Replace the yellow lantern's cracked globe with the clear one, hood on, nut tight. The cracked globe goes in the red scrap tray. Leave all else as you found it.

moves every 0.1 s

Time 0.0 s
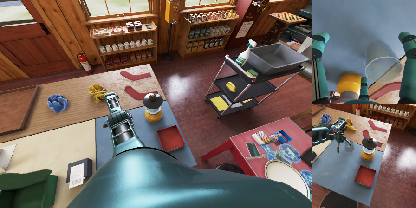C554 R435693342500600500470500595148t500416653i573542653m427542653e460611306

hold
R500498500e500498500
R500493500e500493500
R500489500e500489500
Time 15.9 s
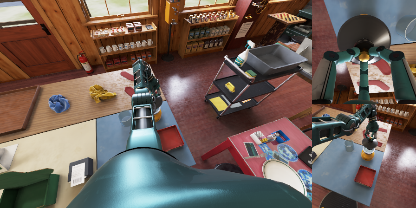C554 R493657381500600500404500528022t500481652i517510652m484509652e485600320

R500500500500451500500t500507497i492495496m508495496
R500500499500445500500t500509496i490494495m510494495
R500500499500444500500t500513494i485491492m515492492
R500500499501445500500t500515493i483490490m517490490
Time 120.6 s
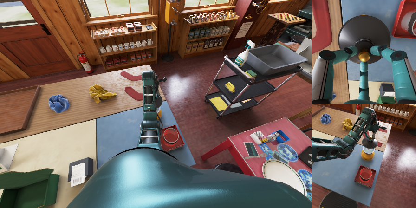C554 R493656381500600500485500401033t500476652i521512653m479512652e492624303

R500501500t500502500i498499500m502499500
R500501500500501500500t500504501i495497500m504497500
R500501499
R500501499500503500500t500504500i496498500m504498500
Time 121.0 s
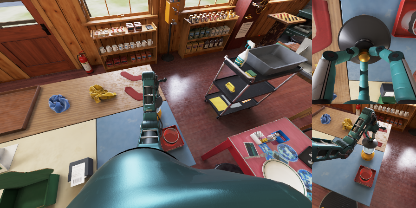C554 R493656381500600500484500401024t500479653i517510653m482510653e492624303

R500501500500511500500t500507497i491495496m509495496
R500500500500522500500t500512494i485491492m515491492
R499500500500537500500t500510495i487492493m513492493
R499500500500549500500
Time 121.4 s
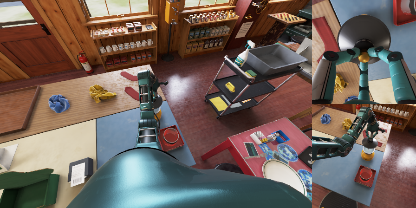C554 R493657381500600500445500417020t500482652i515509652m484509652e490623304

R499500500500554500500
R499499500500556500500t500511495i486492492m514492492
R499499501499556500500
R499499501499555499500
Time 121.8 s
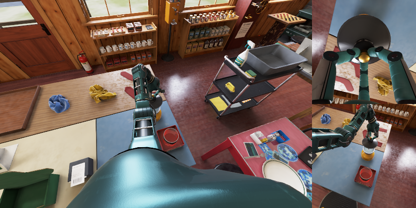C554 R493657381499600500401499484019t500482652i515509652m484509652e485613313

R499499501500549499500i485491492m515491492
R499499501500542500500t500512495i484491491
R499499501500535500500
R500499501499521500500
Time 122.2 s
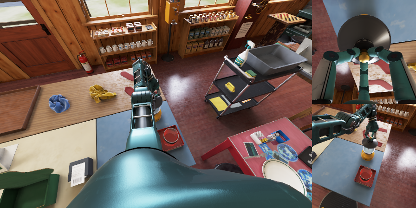C554 R493657381501600500409500541019t500482652i515509652m484509652e485596323

hold
Rt500511495i485492492m514492492
Rt500510495i486492492m513492493
Rt500507497i490494495m509495496
Rt500502499i497498499m503498499
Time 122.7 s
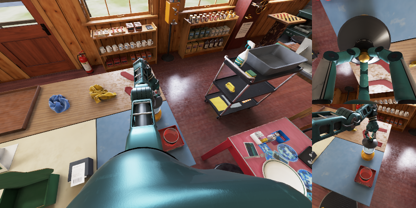C554 R493657381500600500410500543020t500481652i516509652m484509652e485592324

R499498501501497500500t500499500i501500500m499500500
R499498501501488500500t500499500
R499499500500476500500t500499499i501501499m498501499
R500500499499461500500t500498499i501501499
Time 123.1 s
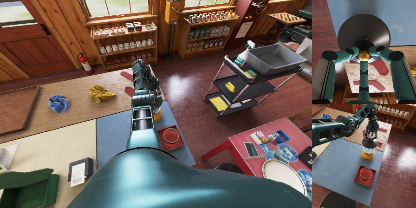C554 R493656382500600500403500526024t500479652i518510653m483510652e484600320

R500500499500450500500t500497500i502501499m497502500
R500500499500446500500
R500500499500445500500t500499500i502501500
R501500499500444500500
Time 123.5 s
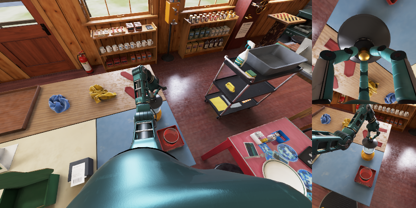C554 R493656382500600500419500442029t500477652i520512652m480511652e486616310

R501501499500444500500t500499500m499501500
R501501500500444500500m499501501
R501500500501450500500
R501499500501470500500
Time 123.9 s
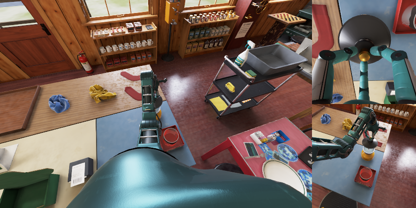C554 R493656381500600500481500402031t500476652i521512652m479512653e492624303

hold
hold
Rm501500500
R500501500t500504501i497498501m505497500
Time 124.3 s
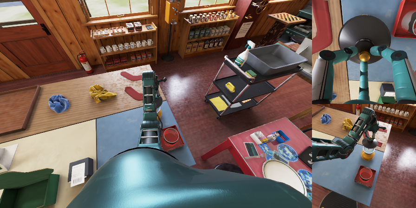C554 R493656382500600500485501401031t500476652i521512652m479512653e493624303

R500501499
R500501499t500505500i496498500
R500501500500503500500t500503499i496498498m504498498
R500501500500511500500t500507496i490494494m511494494
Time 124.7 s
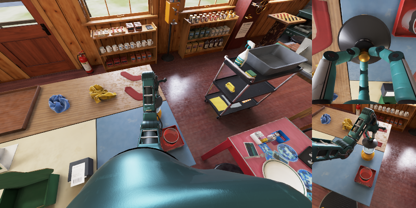C554 R493656381500600500481500402022t500481652i517510652m483510652e492624303

R500501500500522500500t500506497i492495496m509495495
R500500500499537500500t500507497i491495496m511494495
R500500500499549500500t500510495i487492493m515491492
R500500500500554500500t500512494i484491491m517490490
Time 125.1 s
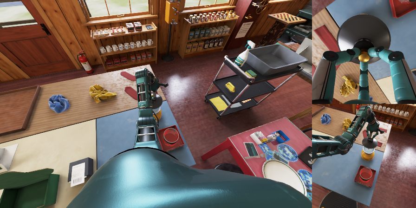C554 R493657381499600500429499430019t500482651i516509651m485509652e488621306

R500499500500556499500t500514493i482490489m519489488
R500499500500556499500t500516492i480488488m521487487
R500499500500554499500t500517491i478487486m523487485
R500499500500548500500
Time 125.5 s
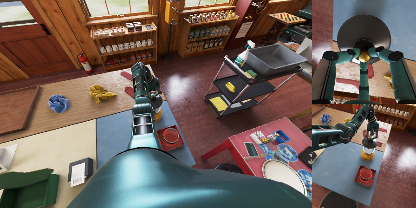C554 R493657381500600500400500504019t500482651i516509651m485509651e485608315

R500499500500542500500
R500499500500535500500
R500499500500521500500
Rt500511495i485491492m516491491
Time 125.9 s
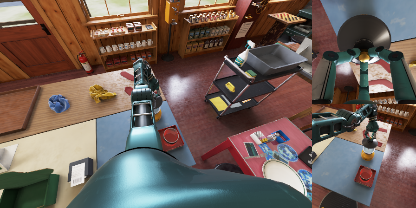C554 R493657381500600500410500544019t500482651i516509651m485509651e485593323

hold
hold
hold
hold
R500498499
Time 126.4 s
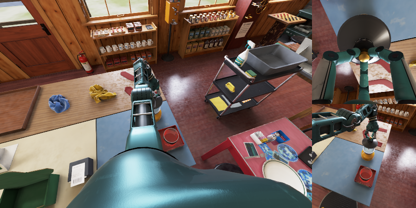C554 R493657381500600500410500543019t500482651i516509651m485509651e485593324

hold
Rt500511495i486491492m515491492
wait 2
Rt500507497i490494495m511493495
R499498500500498500500t500502499i497498499m503498499
R499497500500489500500t500499500i501500500m499500500
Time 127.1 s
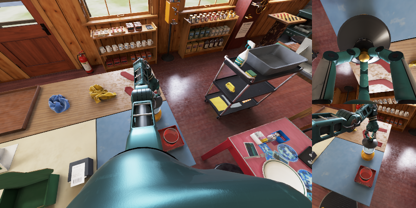C554 R493657381500600500409500542020t500481652i516509652m484509652e485594323

R500497500500477500500t500499500i501501500
R500498499500463500500t500499499i501501499m499501499
R500500499500451500500t500499499i501501499m498501499
R500501499500445500500t500498499i502501499m497502500
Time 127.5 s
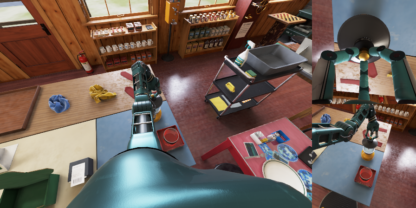C554 R493656381499600500400499492025t500479651i519511651m483510651e485608315

R500500499500444500500m498501500
R501500499500445500500t500499500i501500500
R501500499501445500500t500499501i501500501m498501501
R501500500501444500500t500498501i501501501m498501501
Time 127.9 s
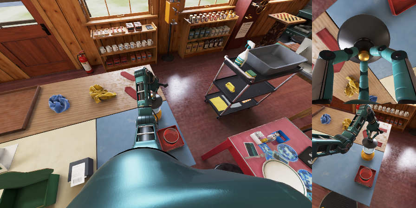C554 R493656381500600500439499421029t500477651i520512651m481511652e489621306

R500500500501448500500m498501501
R501500500501468500500
R501501500500489500500m499501500
hold
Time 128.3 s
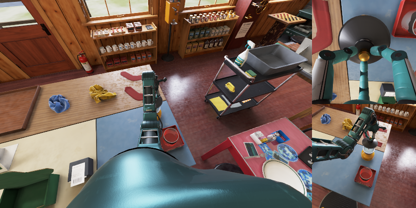C554 R493656381500600501485501401032t500475652i521512652m479512653e492624303

hold
Ri501501501
R500499500500500500500
Rt500504500i496498500m504498500
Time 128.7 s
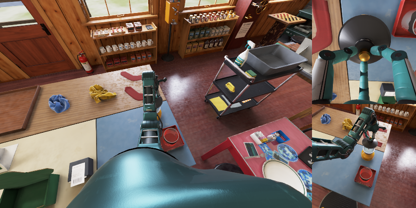C554 R493656381500600500484500401033t500475652i522513653m478512652e493624303

R500501499
Ri495497500m504497500
R500501500500501500500t500499501i499500500m501499500
R500501500500507500500t500507497i490494495m510494495
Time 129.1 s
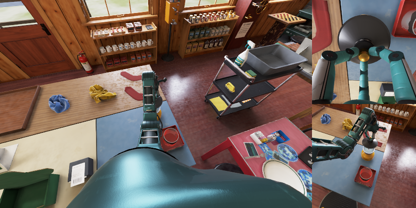C554 R493656381500600500484500401025t500479652i518510653m482510653e492624303

R500501500500516500500t500515493i481489489m519489489
R499500500500529500500t500520490i474485483m526485483
R499499501500544500500t500514493i481489488m520489488
R500499501500553500500t500516492i479488487m521488487
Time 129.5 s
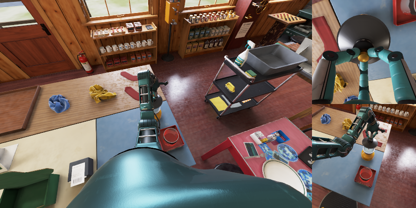C554 R493657381500600500445500417019t500482651i515509651m485509651e489622305

R500499501500556500500t500518491i478487485m522487485
R500499501500556499500t500519489i476486483m524486483
R500499501500556499500t500519490i476486484m524486484
R500499501500552499500
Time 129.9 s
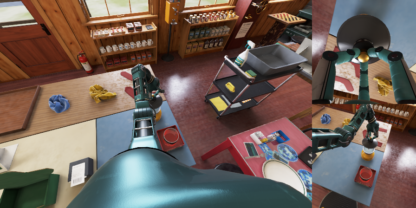C554 R493657381500600500403500474018t500482651i515509651m485509651e485611314

R500498501499545500500
R500499501499540500500
R501498500500529500500
R501498500500513500500
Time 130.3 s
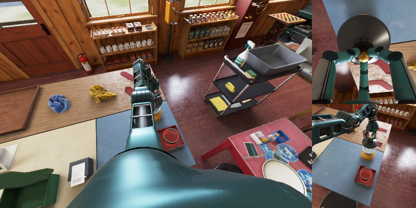C554 R493657381500600500407500538018t500482651i515509651m485508651e485595323

hold
hold
Rt500518490i478487485m522487485
Rt500509496i489493494m511493494
R500498500500498500500t500499500i499500500m501500500
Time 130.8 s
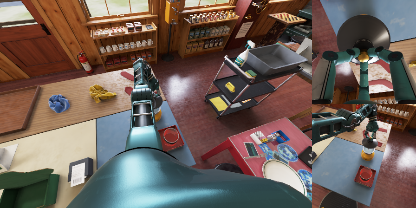C554 R493657381500600500410500543019t500481651i515509651m485509651e485593323

R500497500500489500500i501500500m499500500
R500497500500477500500t500499500i501500500m499501500
R500499500500463500500t500499499i501500499m499501499
R500500499500451500500t500498499i501501499m498501499
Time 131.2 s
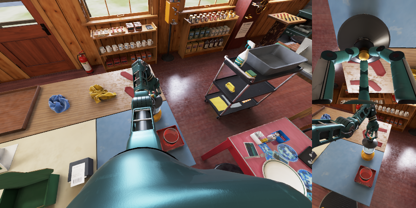C554 R493656382500600500401500512024t500478651i518510652m483510651e484604318

R500501498500445500500m498501500
R500500499500444500500t500499500
R501500500500445500500i502501500m498501501
R501500500500445500500t500498501i502501501m497502501
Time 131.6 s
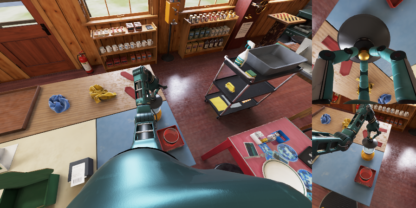C554 R493656382500600499424499435028t500477651i519511651m482511651e487619308

R501501499501445500500i502501501
R501500499501448500500t500498501i502501501
R501500500501468500500m498501501
R500500500500489500500
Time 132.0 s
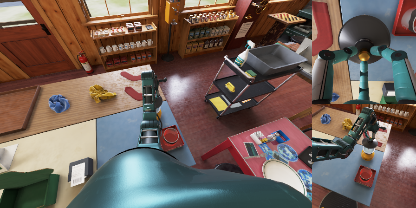C554 R493656382500600501483501401033t500475652i521512652m479512652e492624303

hold
hold
hold
hold
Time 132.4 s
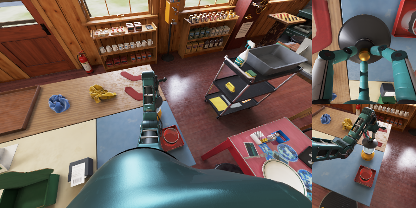C554 R493656381500600500484500401033t500475652i522512652m478513653e492624303

R501500499
R501501499
hold
hold
hold
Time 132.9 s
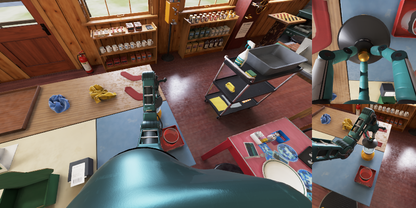C554 R493656381500600500484500401034t500475652i522512652m478513653e493624303

Rt500504500i496498500m505497499
hold
R500501500t500504500i496498500m505497500
R500501500500502500500t500504500i497498500
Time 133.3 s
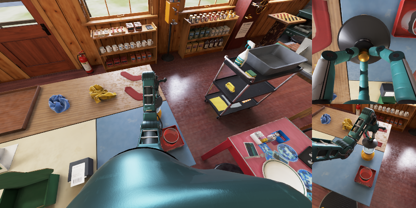C554 R493656381500600500484500401024t500479652i518510652m483510652e492624303

R500501500500511500500t500507497i490494495m510494495
R500500500500522500500t500517491i478487486m522487486
R500500500500537500500t500520489i475485483m526485482
R499500500500549500500t500517491i478487486m523487485
